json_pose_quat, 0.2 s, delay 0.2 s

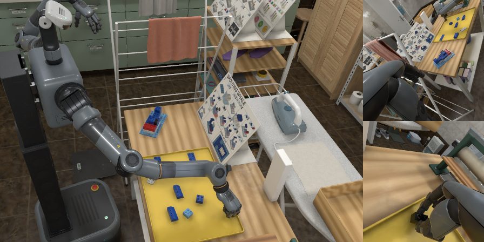R 563 -667 832, 0 0 -100, 28 -96 0, 2, tips 16 33 123, 25 59 125, 6 44 65, -13 41 58. L 280 410 1204, 0 0 -100, -66 75 0, 96, tips 17 13 122, 29 -106 123, 6 -107 125, -18 -107 121. Base. Camera -72 -1281 2129, 37 63 -68, 89 -44 7
{"right": {"position": [0.563, -0.667, 0.832], "rotation": [0.000, -0.990, -0.143, 0.002], "gripper": 0.002, "thumb": [0.016, 0.033, 0.123], "index": [0.025, 0.059, 0.125], "middle": [0.006, 0.044, 0.065], "ring": [-0.013, 0.041, 0.058]}, "left": {"position": [0.280, 0.410, 1.204], "rotation": [0.002, -0.353, 0.935, -0.001], "gripper": 0.096, "thumb": [0.017, 0.013, 0.122], "index": [0.029, -0.106, 0.123], "middle": [0.006, -0.107, 0.125], "ring": [-0.018, -0.107, 0.121]}, "base": [0.000, 0.000, 0.000]}

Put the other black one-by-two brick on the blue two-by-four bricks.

{"right": {"position": [0.567, -0.611, 0.856], "gripper": 0.000, "thumb": [0.018, 0.042, 0.120], "index": [0.024, 0.050, 0.121], "middle": [0.006, 0.045, 0.063], "ring": [-0.013, 0.042, 0.057]}}
